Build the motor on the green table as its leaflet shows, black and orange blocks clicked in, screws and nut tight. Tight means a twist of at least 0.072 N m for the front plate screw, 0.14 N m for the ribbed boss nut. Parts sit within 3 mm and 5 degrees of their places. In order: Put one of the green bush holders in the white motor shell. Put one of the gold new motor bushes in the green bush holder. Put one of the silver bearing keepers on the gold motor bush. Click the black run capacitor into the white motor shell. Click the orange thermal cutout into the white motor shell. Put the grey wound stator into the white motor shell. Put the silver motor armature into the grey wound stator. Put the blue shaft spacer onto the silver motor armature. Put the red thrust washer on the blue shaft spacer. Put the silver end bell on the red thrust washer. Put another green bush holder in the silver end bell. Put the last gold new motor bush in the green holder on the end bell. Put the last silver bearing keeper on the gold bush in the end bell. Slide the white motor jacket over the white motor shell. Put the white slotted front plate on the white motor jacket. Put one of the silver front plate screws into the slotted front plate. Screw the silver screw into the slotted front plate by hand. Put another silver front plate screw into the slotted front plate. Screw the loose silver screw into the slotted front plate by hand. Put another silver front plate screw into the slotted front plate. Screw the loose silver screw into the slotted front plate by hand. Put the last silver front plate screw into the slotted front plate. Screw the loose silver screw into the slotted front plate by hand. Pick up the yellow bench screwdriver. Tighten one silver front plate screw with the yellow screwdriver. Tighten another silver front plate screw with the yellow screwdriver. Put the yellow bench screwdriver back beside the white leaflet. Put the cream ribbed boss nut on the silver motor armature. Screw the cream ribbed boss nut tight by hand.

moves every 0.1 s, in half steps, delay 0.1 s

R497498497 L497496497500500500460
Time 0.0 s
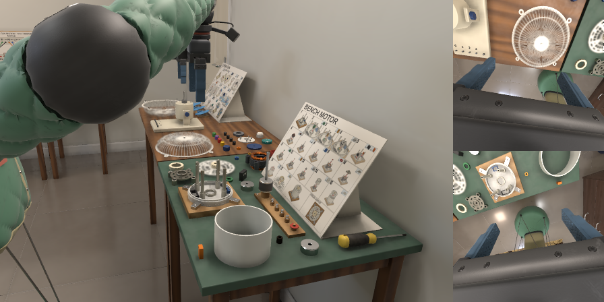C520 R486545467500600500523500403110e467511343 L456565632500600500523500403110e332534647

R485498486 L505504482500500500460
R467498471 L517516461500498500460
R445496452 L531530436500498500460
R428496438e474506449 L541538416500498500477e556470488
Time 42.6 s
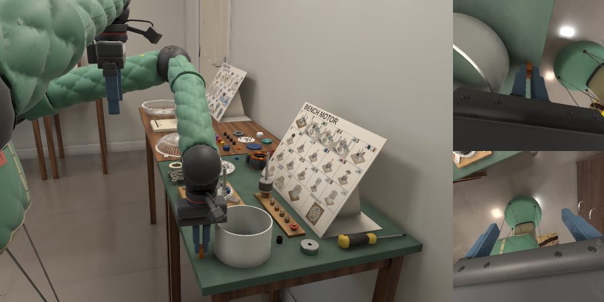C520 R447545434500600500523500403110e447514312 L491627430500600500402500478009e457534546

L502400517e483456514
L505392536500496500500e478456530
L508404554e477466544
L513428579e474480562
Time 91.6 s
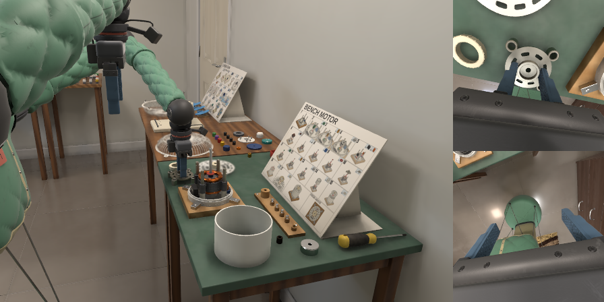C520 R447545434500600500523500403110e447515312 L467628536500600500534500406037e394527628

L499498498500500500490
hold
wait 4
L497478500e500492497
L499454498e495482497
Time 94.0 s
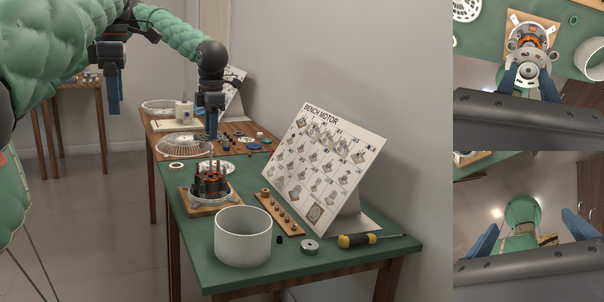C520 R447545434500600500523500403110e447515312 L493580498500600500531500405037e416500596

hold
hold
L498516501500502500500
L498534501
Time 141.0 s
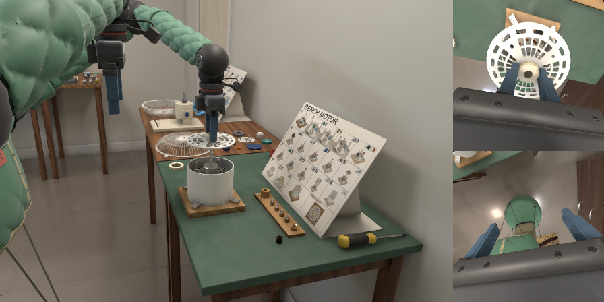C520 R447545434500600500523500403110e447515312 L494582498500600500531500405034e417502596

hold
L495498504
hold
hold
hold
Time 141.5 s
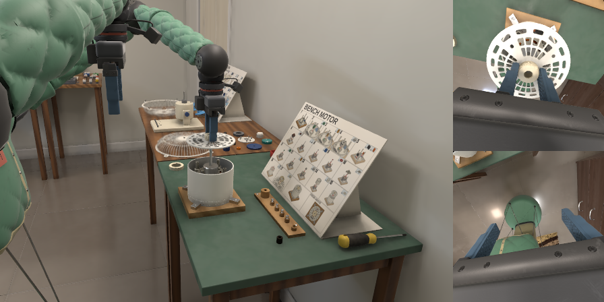C520 R447545434500600500523500403110e447515312 L493583498500600500531500405034e417502596

hold
L498514501
L500530503
L498536504
L497534503
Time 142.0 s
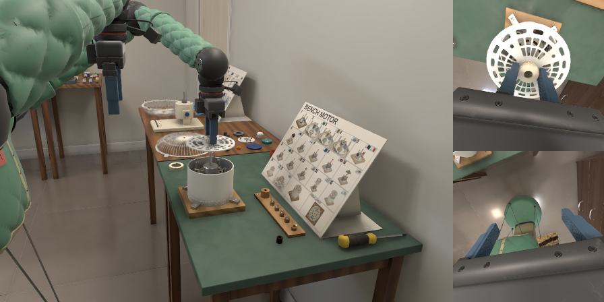C520 R447545434500600500523500403110e447515312 L494587498500600500531500405034e418504596

L497546500e520522496
L497556500e525526492
L497550500e521528497
L497536503e517526498
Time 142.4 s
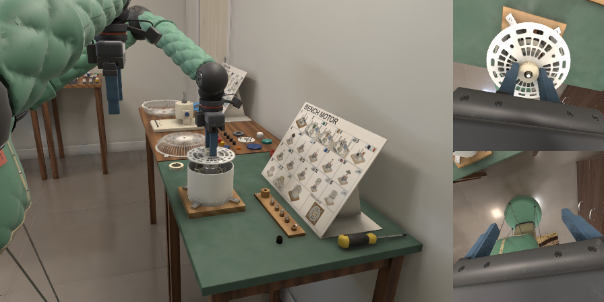C520 R447545434500600500523500403110e447515312 L493597498500600500531500405034e421508596

L497522503e514520498
L498512501e513514497
L498506501e510510496
hold
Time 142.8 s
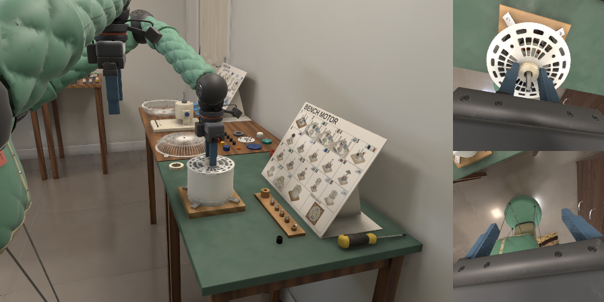C520 R447545434500600500523500403110e447515312 L494602498500600500531500405034e422509596

hold
hold
L497502500500500500511
hold
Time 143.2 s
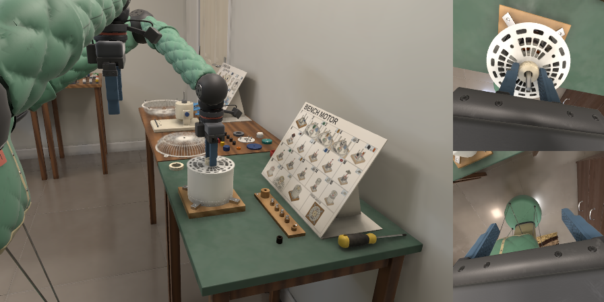C520 R447545434500600500523500403110e447515312 L494602498500600500531500405039e422509596

hold
L497496503
hold
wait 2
L498474501
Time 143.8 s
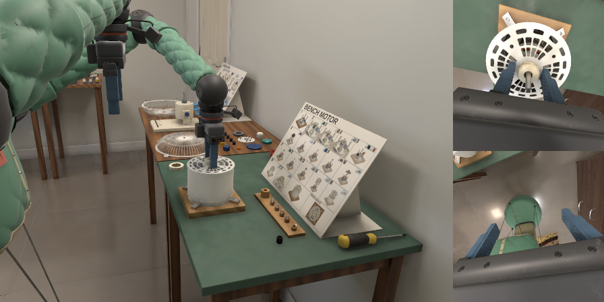C520 R447545434500600500523500403110e447515312 L493602498500600500531500405045e422510596

L498450501
L497434500
L500438500e495482494
L524438497e505484482
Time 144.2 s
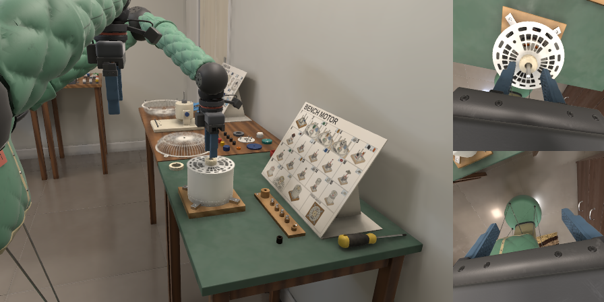C520 R447545434500600500523500403110e447515312 L494591498500600500531500405045e419505596

L551446495500500500479e523494469
L576484490e544516459
L590524488e561536452
L590552488e567550449
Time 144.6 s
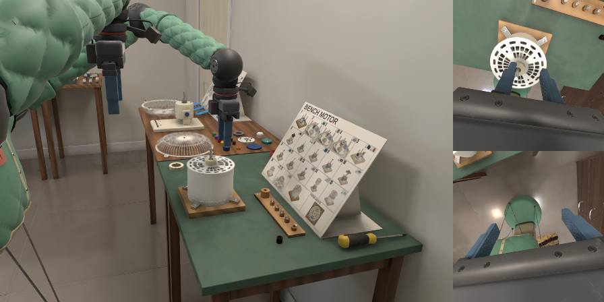C520 R447545434500600500523500403110e447515312 L508587496500600500531500405023e426506589

L586562489e566554451
L579568490e563558450
L577574488e562562449
L573576489e557566450
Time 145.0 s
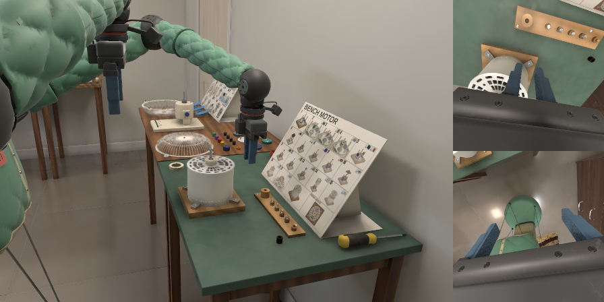C520 R447545434500600500523500403110e447515312 L526601494499600500531500405024e437516580

L569580491e557570450
L560576493e550568454
L550568494e541564462
L530548498e530548471
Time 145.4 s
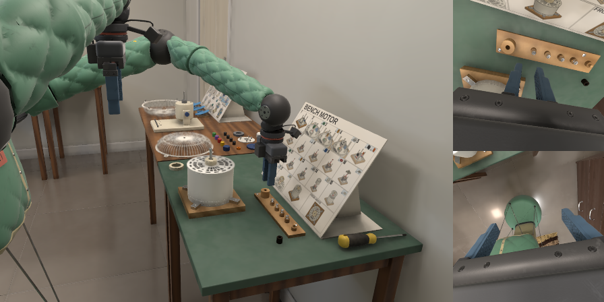C520 R447545434500600500523500403110e447515312 L539617492499600500531500405024e446527572

L513528499e518532481
L503508500e512520487
L497502500e509516489
L498498501
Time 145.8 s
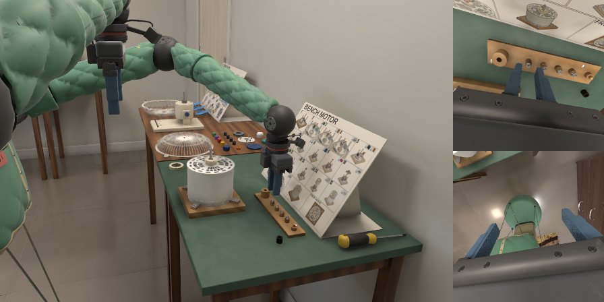C520 R447545434500600500523500403110e447514312 L541621491500600500531500405024e447529570

hold
hold
hold
L496518501
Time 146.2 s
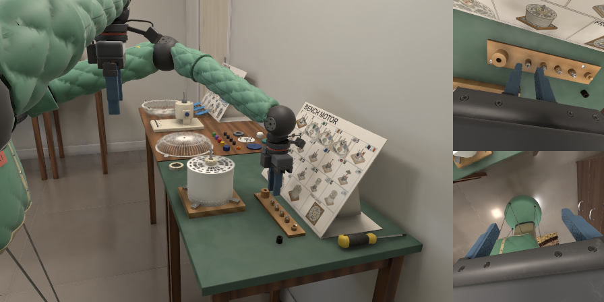C520 R447545434500600500523500403110e447515312 L541621491500600500531500405024e448529570

L494538500
L494536500
L498514501
hold
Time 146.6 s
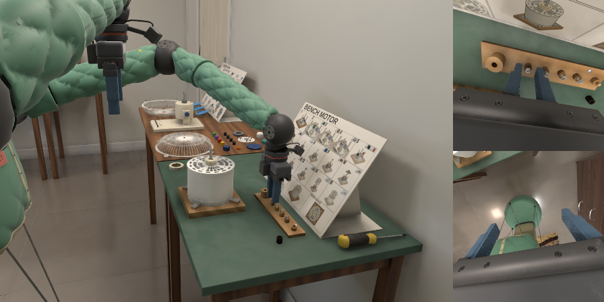C520 R447545434500600500523500403110e447515312 L541627491500600500531500405024e449533570

hold
L496496501499500498477
hold
hold
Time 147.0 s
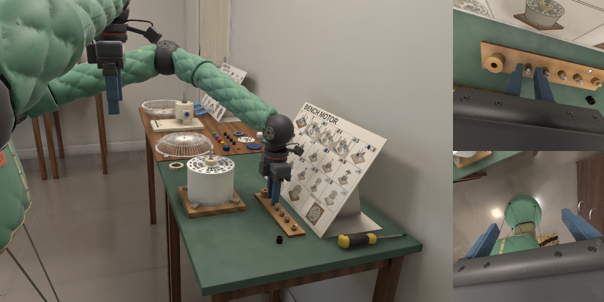C520 R447545434500600500523500403110e447515312 L540627491500600500531500405008e448533571

hold
hold
hold
L498468501e505496488
L494436502e498478491
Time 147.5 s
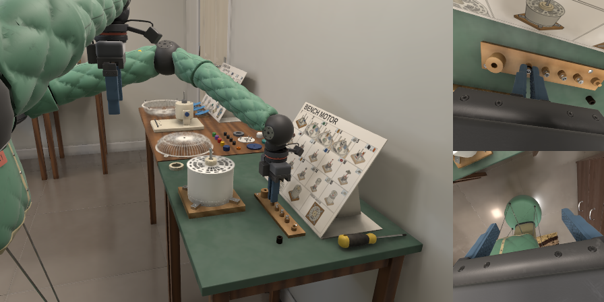C520 R447545434500600500523500403110e447515312 L540626491500600500531500405008e448532571

L477408501e487462503
L456402504e478456514
L433406505e470454526
L416416507e464454534
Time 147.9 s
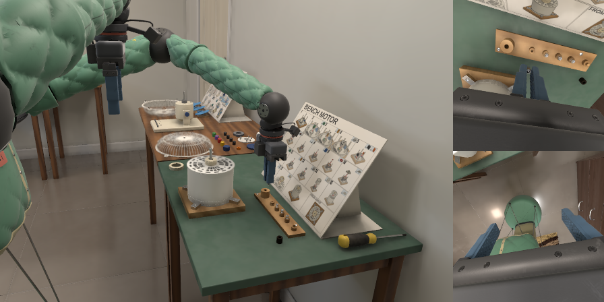C520 R447545434500600500523500403110e447515312 L533607492501600500531500405008e441520576

L405428506e459456538
L397440507e458462540
L399460506e462472536
L412476505500500503500e471484531
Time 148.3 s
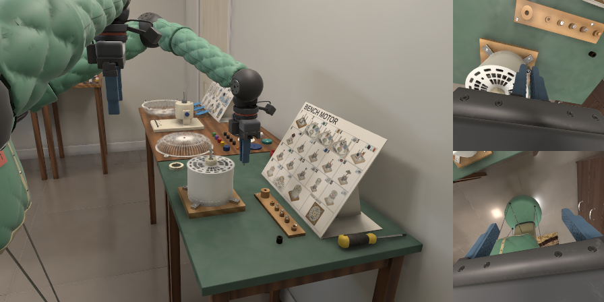C520 R447545434500600500523500403110e447515312 L513595493501600500531500405008e431510585

L437490504e483496520
L463496503
L483500502
hold
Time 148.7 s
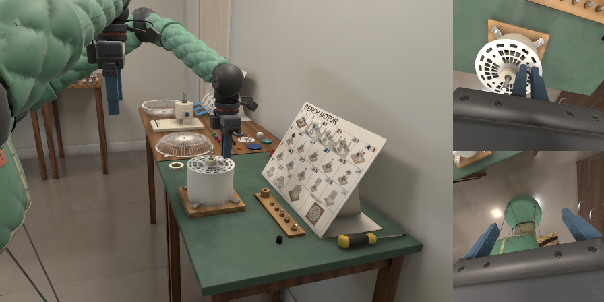C520 R447545434500600500523500403110e447515312 L504594493500600500531500405008e427508589

hold
hold
L496512501
L497528503
L497532503
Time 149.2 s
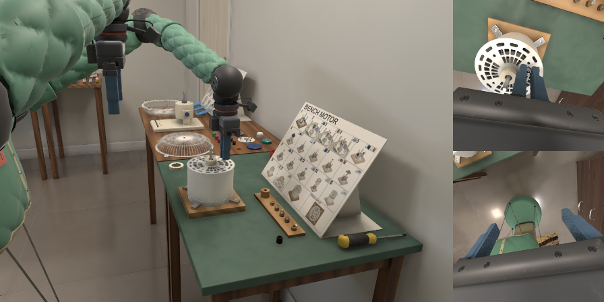C520 R447545434500600500523500403110e447515312 L504597493500600500531500405008e427509589

L498522501
L498514501
L498510501
hold
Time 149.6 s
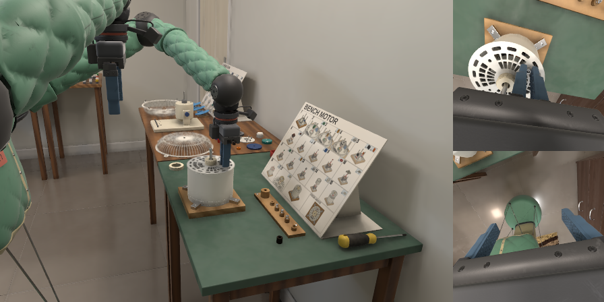C520 R447545434500600500523500403110e447515312 L504602493500600500531500405008e429511589

L497500503
hold
hold
L497500503500544500500e510518499
L497500503500586500500
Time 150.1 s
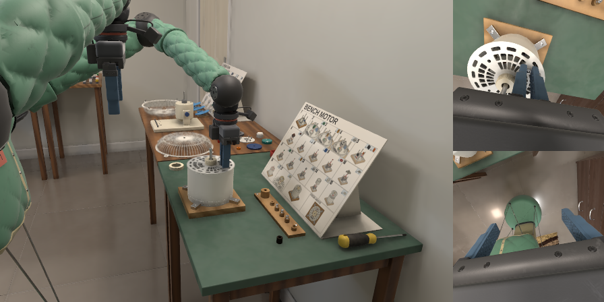C520 R447545434500600500523500403110e447515312 L504602493500600500529500404008e429512590

L497500503500604500500e516542510
L497500503500608500500
L497500503500608500500e517544507
L497500503500610500500e514542507
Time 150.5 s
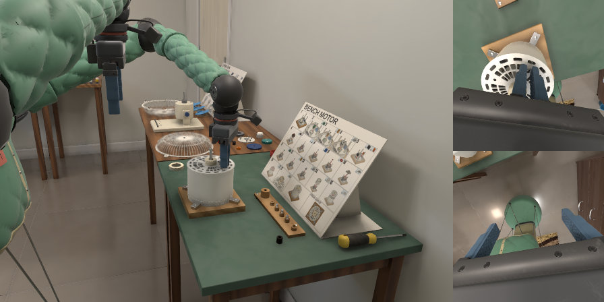C520 R447545434500600500523500403110e447515312 L504602493500600500457500410008e430519593

L497500503500608500500
L497500503500606500500e514538504
L497500503500608500500
L497500503502610499500e513536502
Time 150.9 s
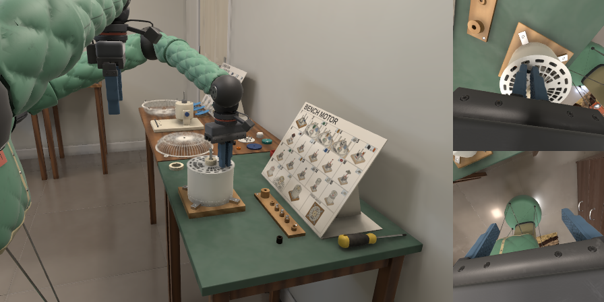C520 R447545434500600500523500403110e447515312 L504602493500600500406500465008e431525595

L497500503502610499500e511532501
L497500503500610500500
L497500503500606500500e511534501
L497500503500608500500
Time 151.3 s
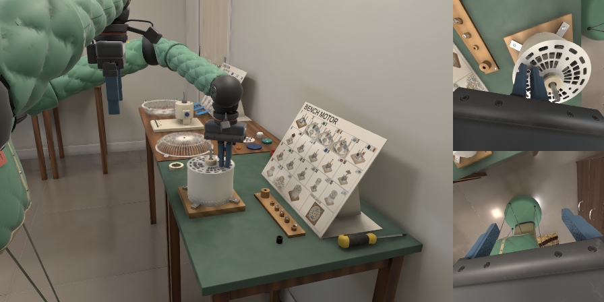C520 R447545434500600500523500403110e447515312 L504602493500600500409500540008e432531596

L497500503500610500500e511530498
L497500503500610500500
L497500503500606500500e510530499
L497500503500608500500
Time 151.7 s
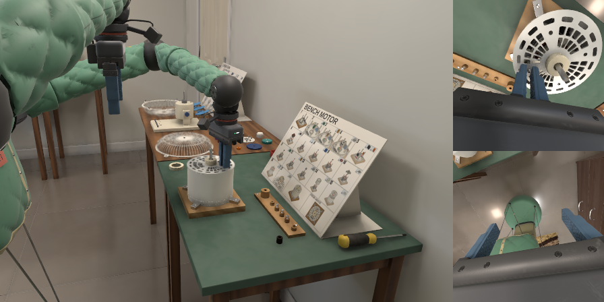C520 R447545434500600500523500403110e447515312 L504602493500600500463500593008e433536597

L497500503500608500500e510526496
L497500503500606500500
L497500503500606500500e509526498
L497500503500602500500
